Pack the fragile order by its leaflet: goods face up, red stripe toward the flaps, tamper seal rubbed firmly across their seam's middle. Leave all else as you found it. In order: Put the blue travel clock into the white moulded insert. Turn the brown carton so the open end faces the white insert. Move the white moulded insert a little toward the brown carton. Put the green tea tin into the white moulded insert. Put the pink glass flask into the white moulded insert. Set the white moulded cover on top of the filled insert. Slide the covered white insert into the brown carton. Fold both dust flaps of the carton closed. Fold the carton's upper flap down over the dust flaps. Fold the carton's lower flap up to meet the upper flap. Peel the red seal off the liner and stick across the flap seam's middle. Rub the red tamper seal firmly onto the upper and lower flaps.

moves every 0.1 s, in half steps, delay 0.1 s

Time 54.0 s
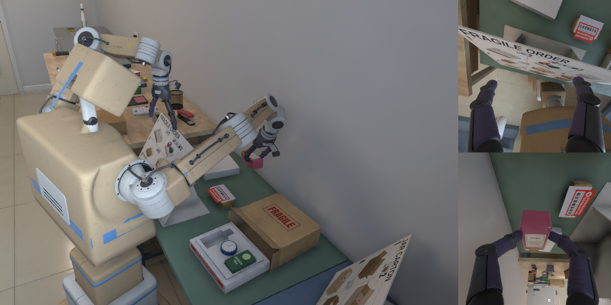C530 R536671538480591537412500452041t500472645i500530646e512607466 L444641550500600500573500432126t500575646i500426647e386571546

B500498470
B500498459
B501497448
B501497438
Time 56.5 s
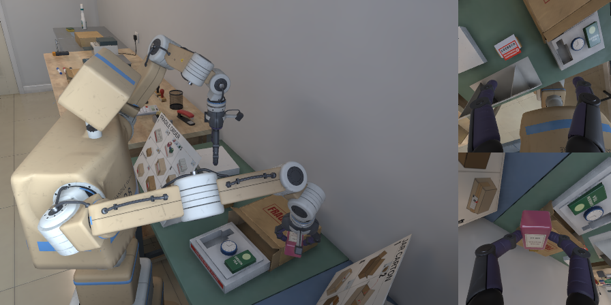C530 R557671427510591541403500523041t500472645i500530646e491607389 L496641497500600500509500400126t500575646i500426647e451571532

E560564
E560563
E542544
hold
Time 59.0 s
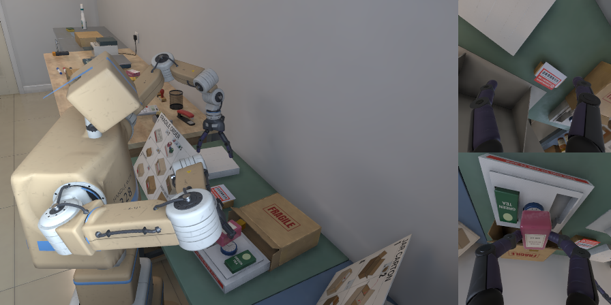C530 R506685449535588532432501574041t500472645i500530646e490609374 L495677556506599485594490467126t500575646i500426647e441598584

R446538554504522499500e495490616 L495552589492450504500
R467538529504514499500e497510573 L495552589492450506500
R485528508e500514532 L497550585492452506500
R494512498e500510513 L497552585492452506500
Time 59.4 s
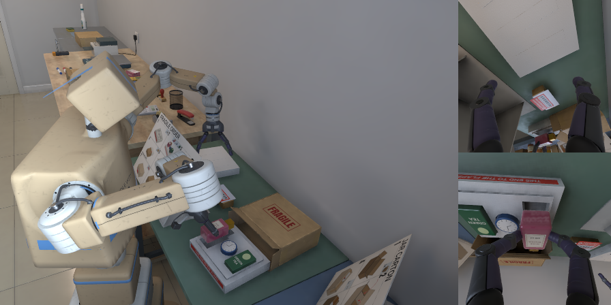C530 R496694459540587528443500582041t500472645i500530646e490607397 L494689575507598481600493502126t500575646i500426647e436608591

R497500497500500500500e501502504 L496552587492452506500e502548511
L495552589491452508500e513546506
L494540568494462506500
L497516533497480501500
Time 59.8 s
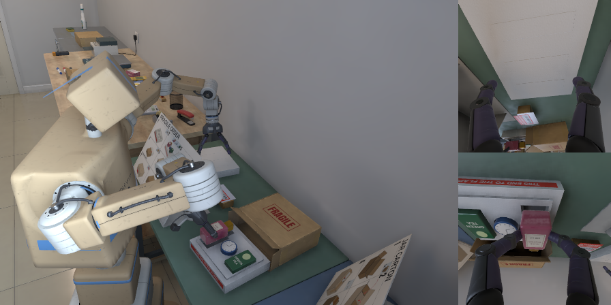C530 R496695459540587528443499582041t500472645i500530646e490608399 L493700593509597476593500536126t500575646i500426647e436617594

L499498502
hold
R499496497501500498500
hold
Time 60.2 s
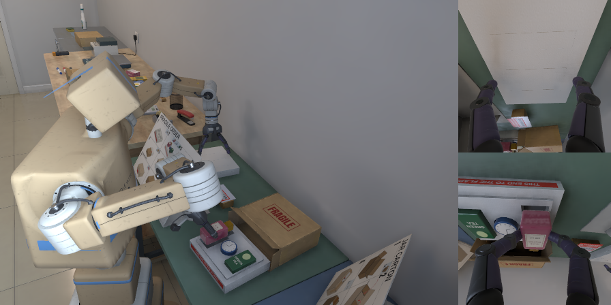C530 R496695459540587528443499582041t500472645i500530646e490608398 L493701595510597476592500540126t500575646i500426647e436618594

hold
L497494495
L498492493
hold
hold
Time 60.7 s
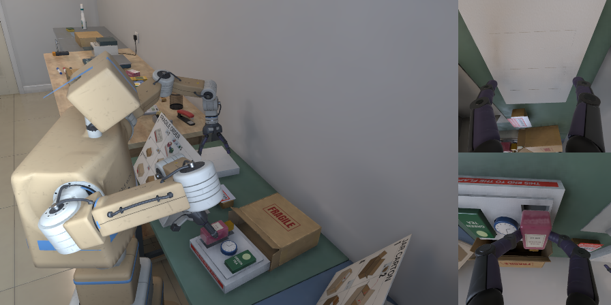C530 R496695459540587528443500582041t500472645i500530646e490608398 L494701595510597476592500540126t500575646i500426647e436618594

hold
R497498497
R499502497
R499506496
R499508496
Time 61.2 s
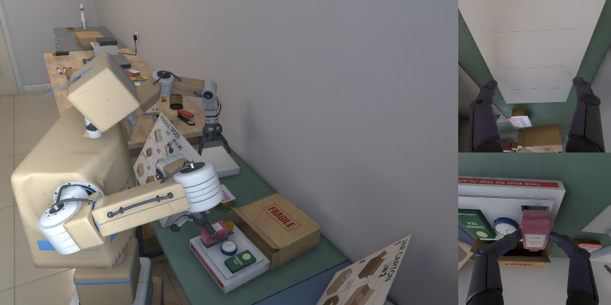C530 R497695459540587528443500582041t500472645i500530646e490608398 L494701595510597476592500540126t500575646i500426647e436618594

R499508497
R498508499
R498508499
R497508497
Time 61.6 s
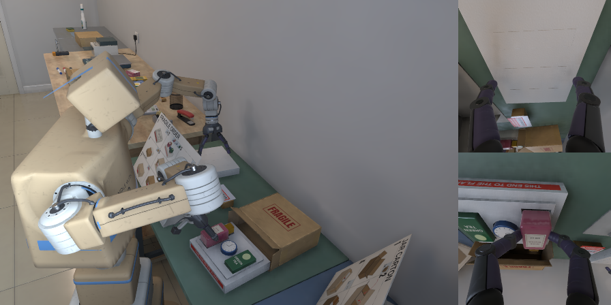C530 R497698459541587528443500582041t500472645i500530646e491610399 L494701595510597476592500540126t500575646i500426647e436618594

R497508497
R497508497
R498508499
R498508499
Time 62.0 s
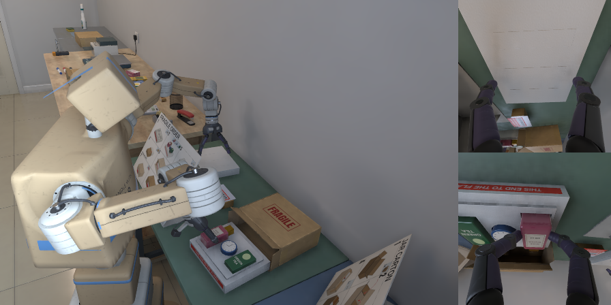C530 R497700458541587528443500582041t500472645i500530646e491612399 L494701595510597476592500540126t500575646i500426647e436618594

R497508497
R497508497
hold
hold
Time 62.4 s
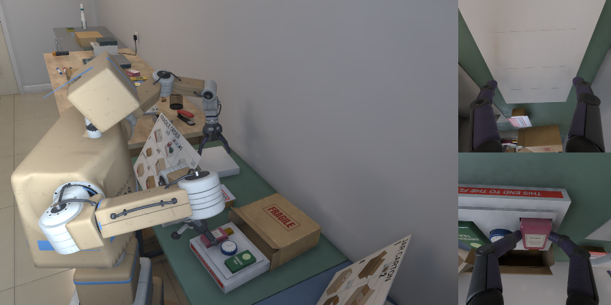C530 R497703459540587528443500582041t500472645i500530646e492614399 L494701595510597476592500540126t500575646i500426647e436618594

R499496497
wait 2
Lt500505497i500495497
Lt500515491i500485492
Lt500523484i500476486
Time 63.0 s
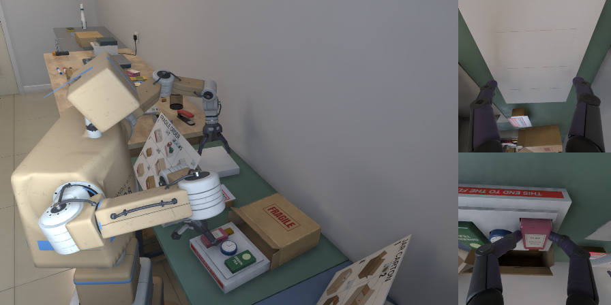C530 R497703459540587528443500582041t500472645i500530646e492614400 L494701595510597476592500540126t500575646i500425646e436618594

Lt500523482i500476484
Lt500515488
Lt500506494
hold
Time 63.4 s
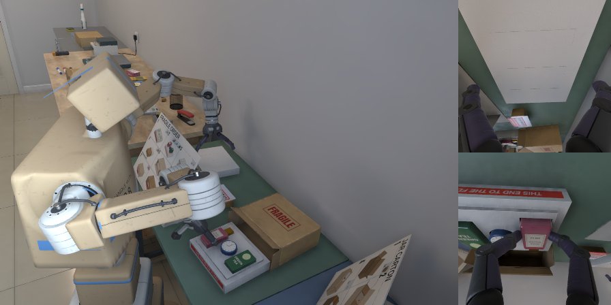C530 R497703459540587528443500582041t500472645i500530646e492614400 L494701595510597476592500540126t500601628i500401631e436618594

hold
Rt500522492i500465487 L494520498
Rt500507499i500489498 L494544498e508532503
R496486499t500499500i500501500 L494550498e508536503
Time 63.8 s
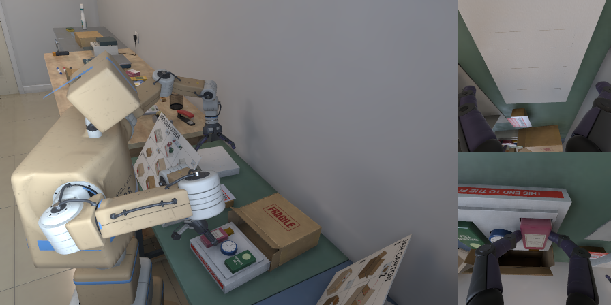C530 R497703459540587528443500582041t500472645i500530646e492614400 L493702595510597476592500540126t500601626i500399629e436619594

R496472499t500497500i500503500 L496540499t500494505i500507504e509530499
R497452497t500496500i500504500 L498520499t500488510i500513508
R497440497 Lt500488510
R499456497t500496500 L497496497t500498501i500504502
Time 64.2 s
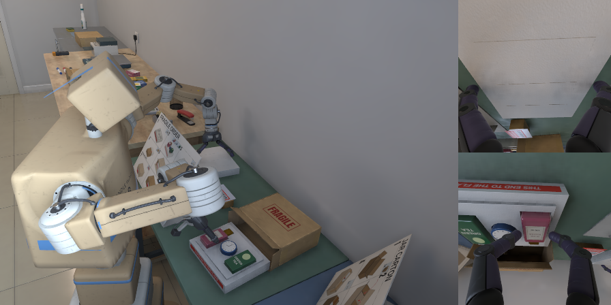C530 R497698459541587528443500582047t500469645i500533647e491611399 L493712595510597476592500540126t500596631i500405633e437625595

Rt500497500 Lt500498500i500507504
Ri500501500
Lt500496503i500508504
R496498499 Li500507504
